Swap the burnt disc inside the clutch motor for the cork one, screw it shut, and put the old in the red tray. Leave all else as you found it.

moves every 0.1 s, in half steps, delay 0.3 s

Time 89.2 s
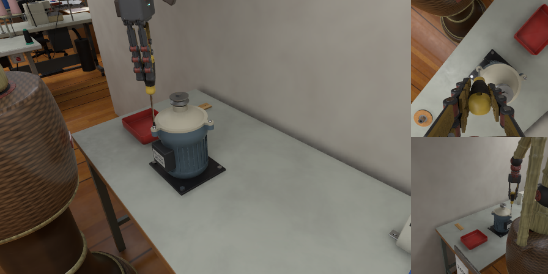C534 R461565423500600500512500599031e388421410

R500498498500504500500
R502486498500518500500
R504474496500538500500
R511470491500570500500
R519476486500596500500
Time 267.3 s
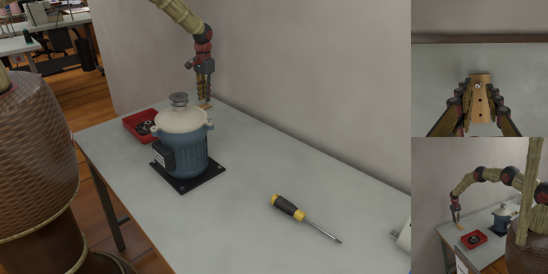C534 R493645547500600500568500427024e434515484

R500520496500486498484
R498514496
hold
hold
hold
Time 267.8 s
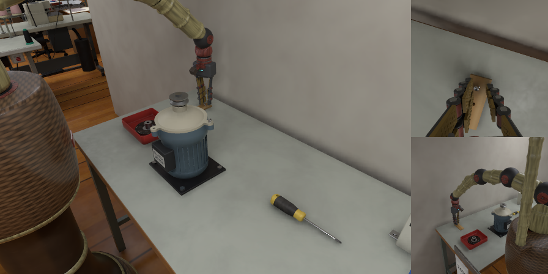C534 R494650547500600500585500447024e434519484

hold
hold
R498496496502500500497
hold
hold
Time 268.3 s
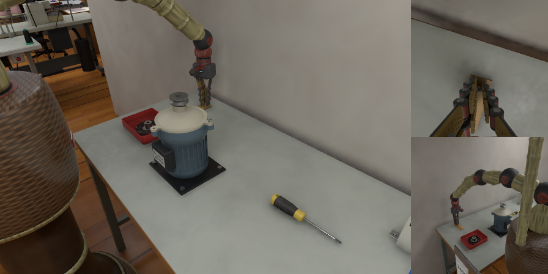C534 R494650547500600500585499447009e434519484

hold
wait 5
R496476494
R491454489500496500500
R482438469500486500500
R465442443500474502500
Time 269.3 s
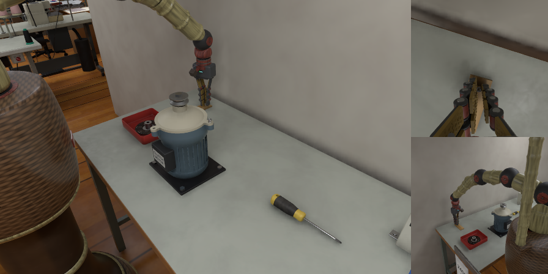C534 R494650547500600500585500447008e434517484

R454442421500464502500
R449438414500460500500
R449436410498458500500
R447438412498458500500
R447440412498458502500
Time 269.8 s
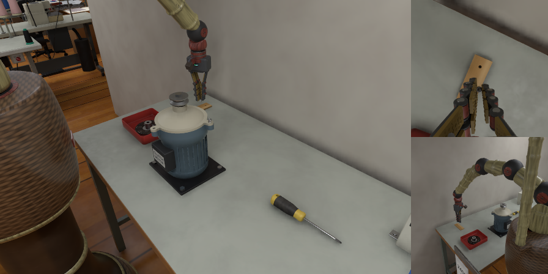C534 R486636535500600501594500465008e431491478

R447440412498458502500
R449438412498458502500
R449438412498458502500
R447438412498458502500
R447438412498458500500
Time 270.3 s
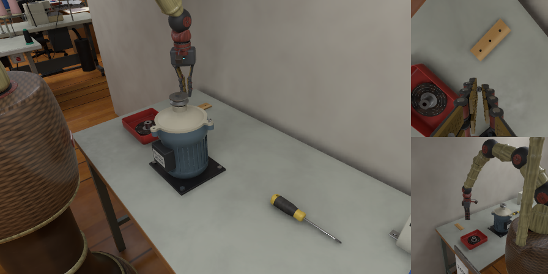C534 R473621513501600501600499501008e425466467

R449438412498458500500
R449440410498458502500
R451440410498458502500
R453442407498458502500
R460446403498456500500
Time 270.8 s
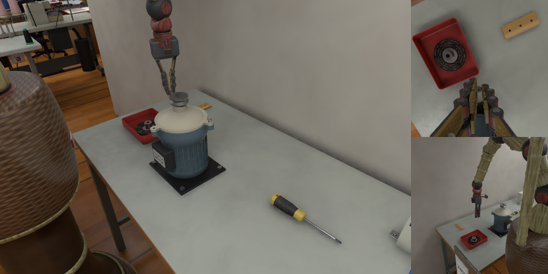C534 R460606491501600501593499537008e415447452

R472452398498454500500
R485460393498452500500
R497470388498452502500
R511480385498454502500
R521488384498456502500
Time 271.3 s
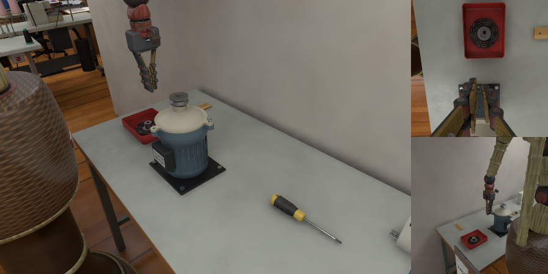C534 R450593467501600501572499570008e405433435

R529492385498458500500
R531496389498458500500
R532502397498460498500
R529510409498466498500
R519522440498478498500
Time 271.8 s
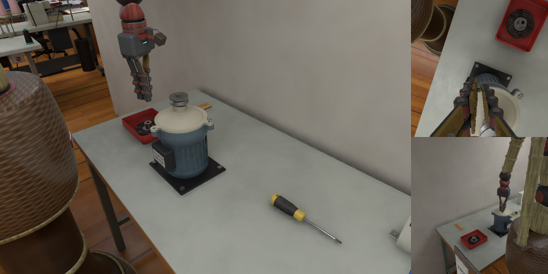C534 R454590438500600501540499592008e406429419

R510532473
R504526494
R500510500498500500500
hold
hold
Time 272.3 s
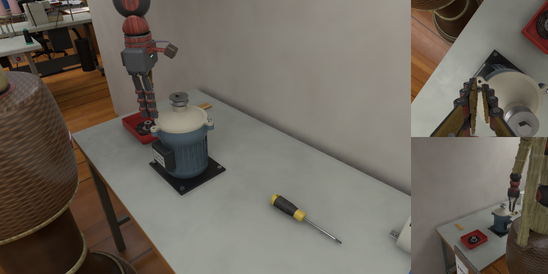C534 R459595423500600501520499598008e413433414

R496512498
R494526500
R494530502
R500520502
R498512500
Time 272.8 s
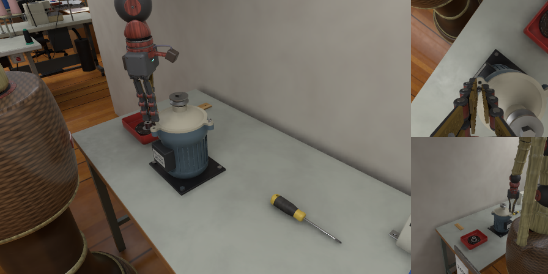C534 R458598423500600500520500598008e415435414

R496506498
R496502498
hold
hold
R498504496500546502500
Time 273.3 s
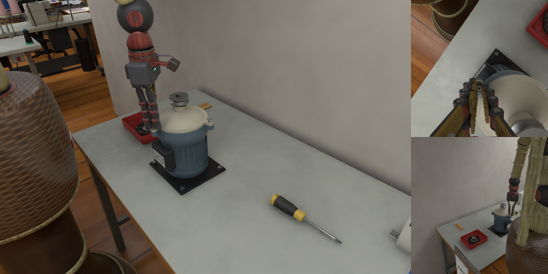C534 R459602423500600500520500598007e417437415

R500504496500592502500
R500504496498616500500
R500504496498620500500
R500504494500620500500
R500504494500620500500
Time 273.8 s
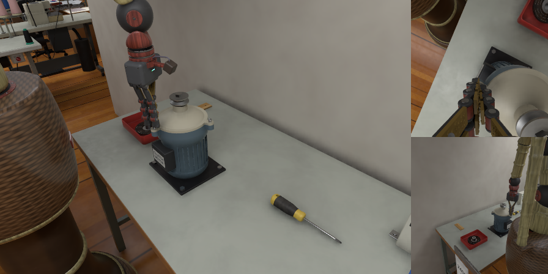C534 R459602423500600501557500582000e417437415

R498504494500618500500
R498504494498618500500
R498504494500620502500
R495504492500620502500
R495504492500620500500
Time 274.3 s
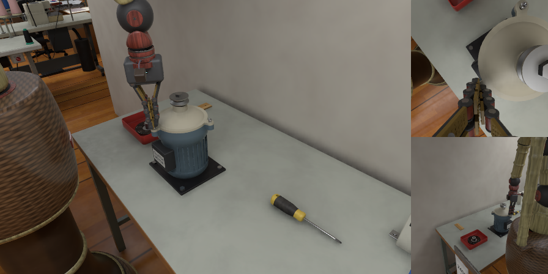C534 R459602423501600500600499503000e417437415

R495504492498620500500
R494504494498620502500
R494504494500618502500
R494504494500618500500
R494504494498620500500
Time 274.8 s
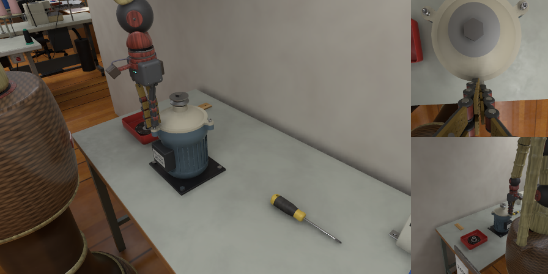C534 R459602423501600500543500410000e417437415

R494504496498620502500
R494504496500620502500
R494504496500620500500
R494504498500620500500
R494504498500618502500
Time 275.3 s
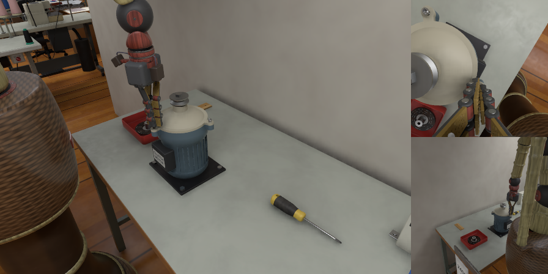C534 R459602423500600500444500417000e417437415

R494504498500618502500
R496504498498620500500
R496504500498620500500e515504507
R496504500500620500500
R498504498500612500500
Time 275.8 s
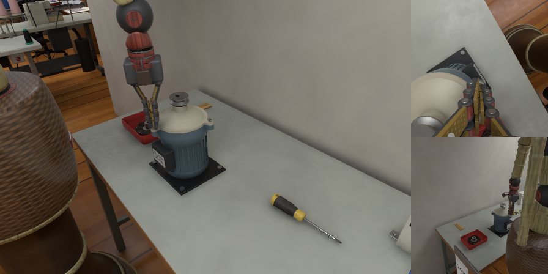C534 R459602423500600500400500506000e417437415

R498498498500572500500
R498492498500530500500
R498490498
R498492498500502500507
hold
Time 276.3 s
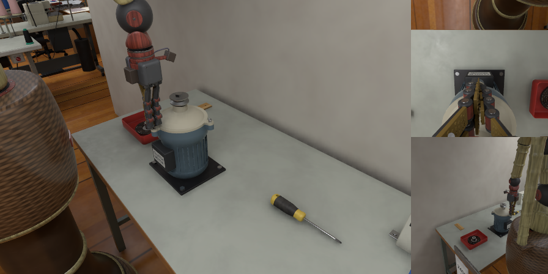C534 R459602423500600500438500579000e417437415

hold
hold
hold
R498498498500500500515
hold
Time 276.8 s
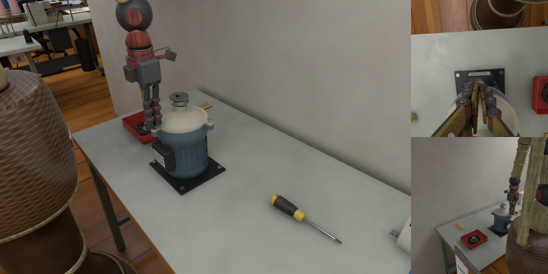C534 R459601423500600500439500580004e417436415

hold
R498496500
hold
hold
hold
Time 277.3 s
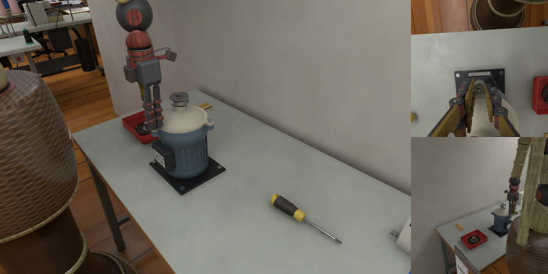C534 R459601423500600500439500580019e417436415

hold
hold
R498498500
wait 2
R500474498500498500500
R504448498500492500537
R523432490500464500500
R543432481500432500500
R562432475502408500500
R566438473500400500500
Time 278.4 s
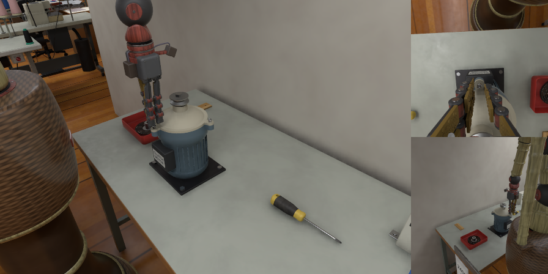C534 R459597423500600500438500578019e413433414

R566448471500398500500
R564460471500396500500
R564476473500396500500
R564492473500396500500
R564512473500398500500
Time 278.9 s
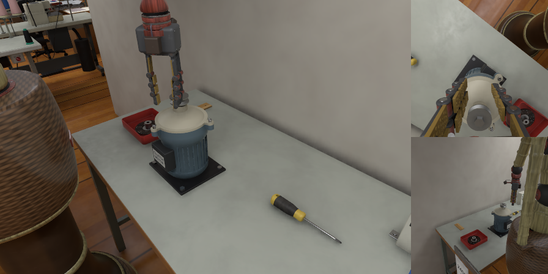C534 R475580416500600500400500505053e411429409

R564526471500398498500
R564540473500396498500
R564548473500396498500
R562554473500398498500
R562554473500398498500
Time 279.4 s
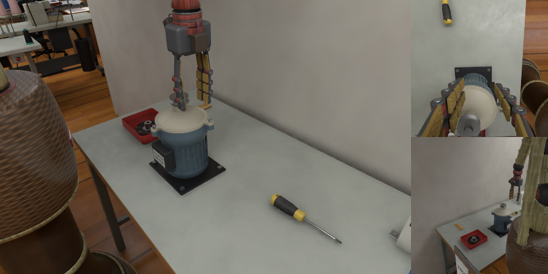C534 R492582409499600500435500424056e424436406

R562554473500398498500
R562554473502396498500
R562554475502396498500
R564552475500398496500
R564552475500398496500
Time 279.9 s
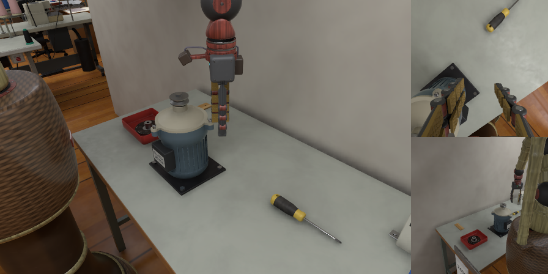C534 R508595403499600500512500401056e437449403

R562552475500396496500
R562552475502396498500
R562552473500398498500
R564554473500398498500
R562554475500398496500
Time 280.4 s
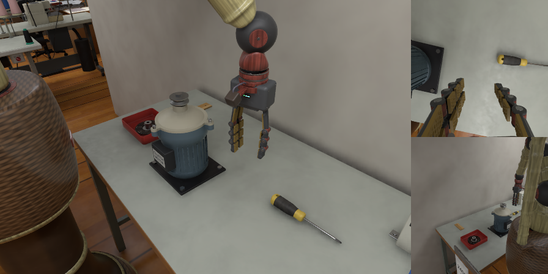C534 R526611395499600500590501457056e453470398

R562550477502400496500
R556546477502406498500
R545536482500426498500
R529524488500448496500
R514508495500472496500
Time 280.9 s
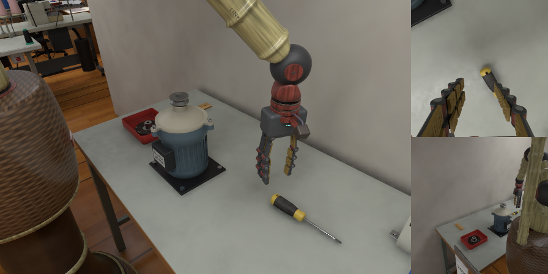C534 R542624389499600500593501536056e461487395

hold
R498494502
hold
R498500502
R498514502
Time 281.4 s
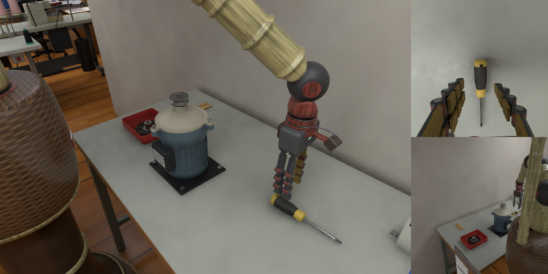C534 R549631386500600500571500570056e464498394

R496532502
R494552504500502500500
R494562506
R494560504
R496550502
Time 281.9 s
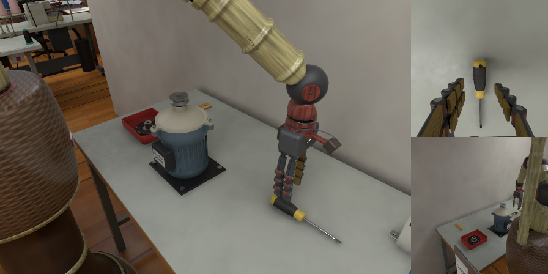C534 R549635386500600500571500570056e466504394

R496540500
R496532500
R496518500
hold
hold
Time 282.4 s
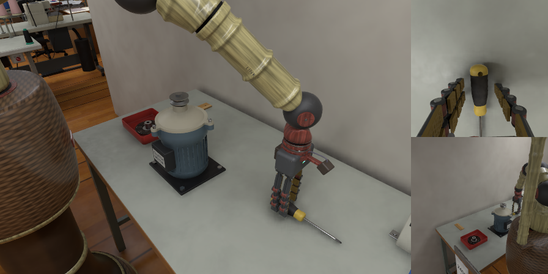C534 R549650387499600500572500570056e467515394

R496496502500500500460
R496496502500500500460
R498496500500500500460
hold
R498496500500500498460
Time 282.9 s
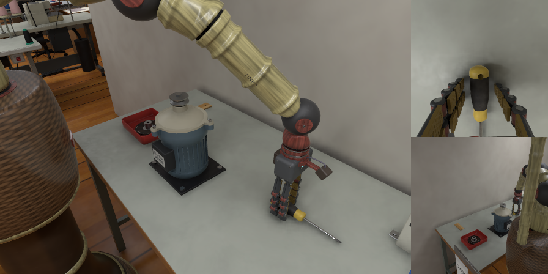C534 R549652387500600500572500570056e467516394

R496496502500500498460
R496494502500500500463
hold
hold
hold
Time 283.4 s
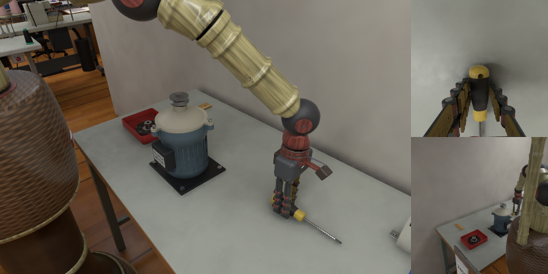C534 R549652387500600500572500570032e467516394

hold
hold
R496492500
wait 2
R496496502
hold
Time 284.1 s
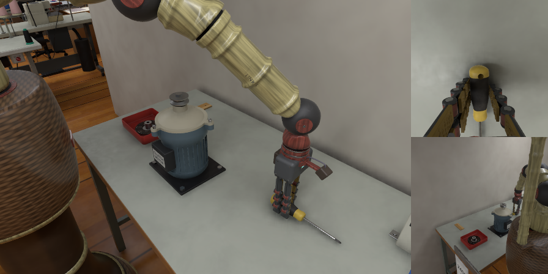C534 R549652387500600500572500570032e467516394

R496492502
R496472502
R494448506500504500500
R490422523500512500500
R480414548500522500500
R472424574498534500500
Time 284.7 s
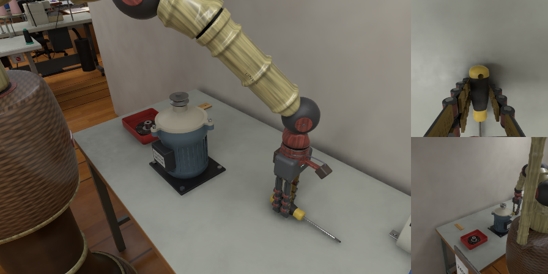C534 R549649387500600500572500569032e466511394

R465446595498542502500
R460462603500546502500
R462464605500548500500
R460462603500548500500
R460462603500548500500
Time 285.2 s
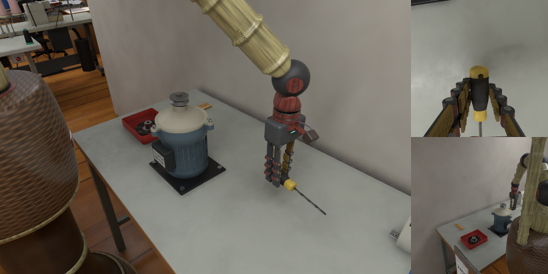C534 R543632404500600499588500548032e463492405

R460462603502548500500
R462464605502548502500
R460464605500548502500
R460464603500546502500
R458464602500546500500
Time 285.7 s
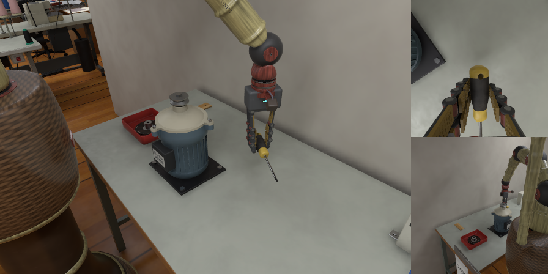C534 R533624430501600500600499507032e457481420

R457466596502544500500
R444474577500530500500
R434484553500514500500
R434488531
R447486518500502502500
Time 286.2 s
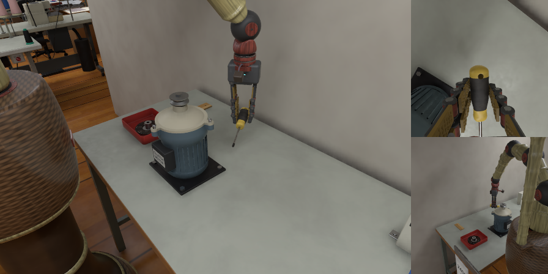C534 R523616456501600500594499467032e449473434

R470466506498500502500
R486448499494500504500
R495430490492500505500
R493422483489500507500
R490416471485500507500
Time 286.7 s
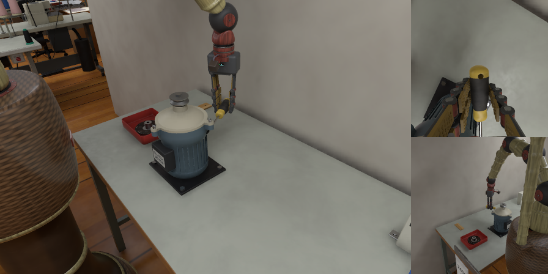C534 R511613463500600499593499463032e443466437

R487418463484500505500
R482424451484500505500
R477430444483500507500
R475442440483500507500
R477456440485500507500
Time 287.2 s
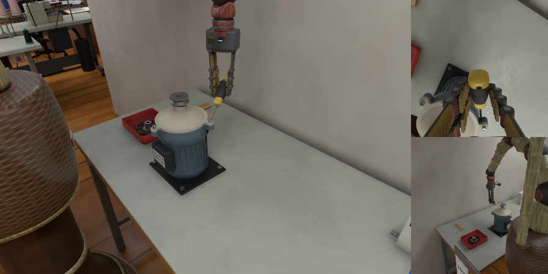C534 R508592457496599489593499463031e436453435

R480470447488500505500
R485478461490500505500
R490488477
hold
hold
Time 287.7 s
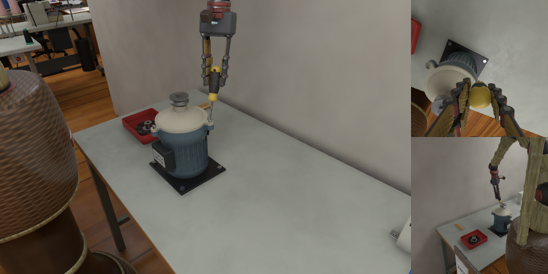C534 R503581444492597478593500463031e432447431

hold
R500476506502500498500
R503450516506498498500
R502420530512492495500
R493410537516480497500
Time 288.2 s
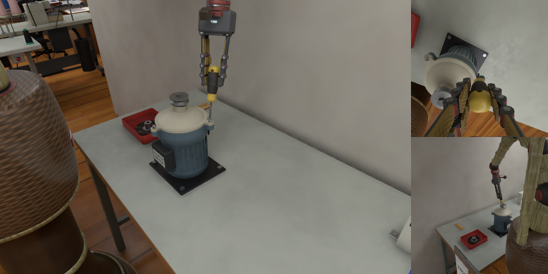C534 R503580442490597476593500463031e432447431

R467424535518450497500
R436450527520422498500
R417470521520410500500
R421472516520414502500
R439480513514432505500
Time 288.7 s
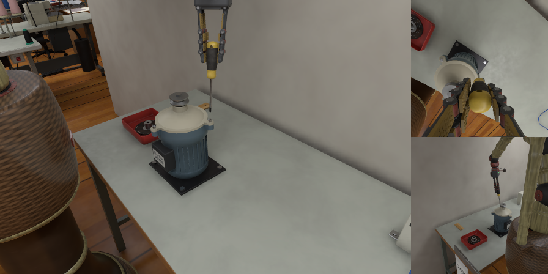C534 R501564449497599485598500480031e421436428

R461486509510452505500
R480494504504474506500
hold
hold
hold
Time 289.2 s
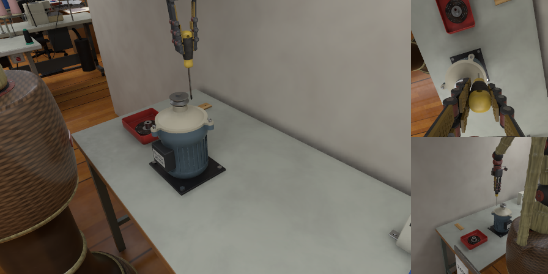C534 R483558454501600500589499546031e405426423

hold
hold
hold
R500498496
hold
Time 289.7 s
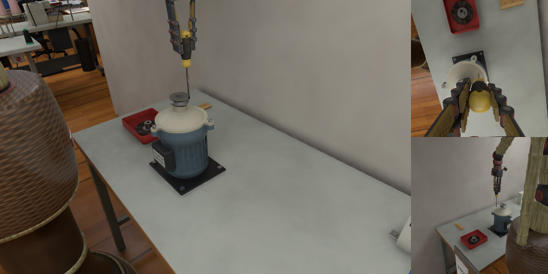C534 R483558454500600500588500548031e405426423

R498498496
hold
hold
R494496500502484500500
R488496505502464500500
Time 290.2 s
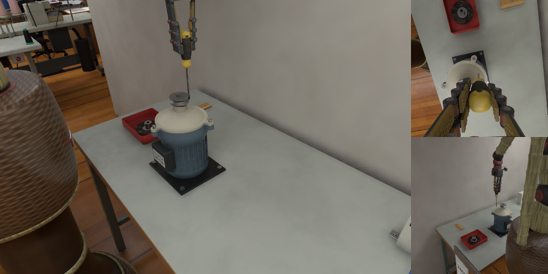C534 R483559454500600500588500548031e405426423

R481496510500442500500
R473496514500424500500
R469496518500412500500
R469496518502408500500
R471496518502410500500
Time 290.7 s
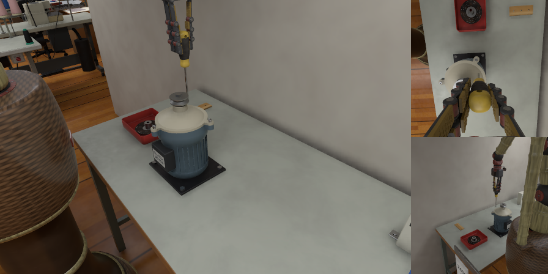C534 R480558455500600500570500571031e403425423

R473496514502418500500
R479502512500438500500
R486508505500460502500
R494506500500480502500
Re510500505
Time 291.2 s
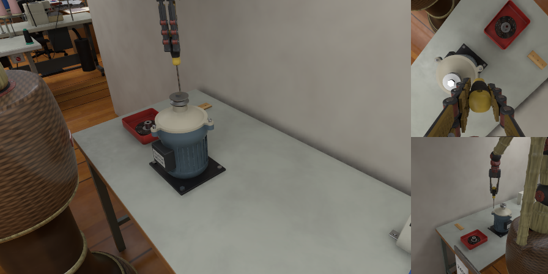C534 R473558460501600500501500600031e399424424

hold
R498496496
R498500496
R498506496
R498514496
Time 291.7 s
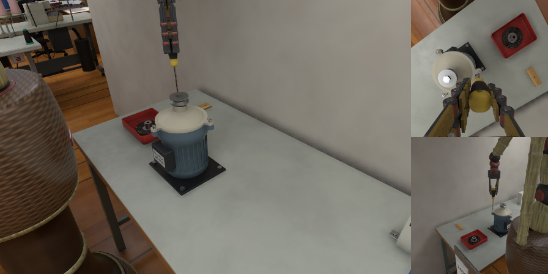C534 R472560461500600500488500599031e400424425

R498522496
R498524498500508498500
R500516500500544498500
R500504500500586500500
R502504502500608500500
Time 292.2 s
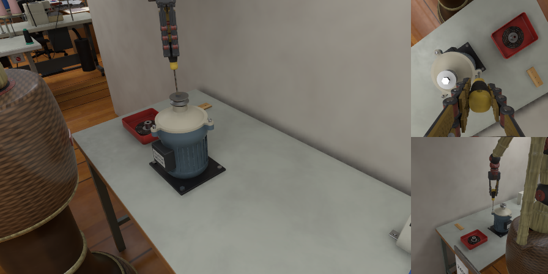C534 R472564461500600500488500599031e402425426

R502504502500614500500
R504504500500614500500
R504504498500614500500
R504504498500614500500
R504504496500616500500
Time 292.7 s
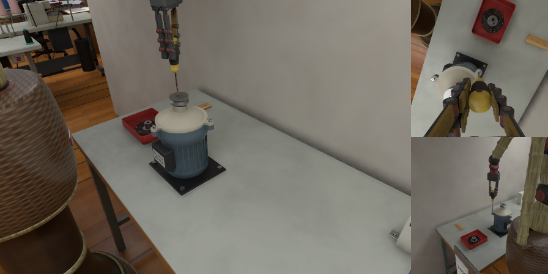C534 R473565462500600500563500578031e403426427

R504504494500616500500
R504504494500614500500
R503504492500614500500
R501504490500616500500
R501504490500616500500
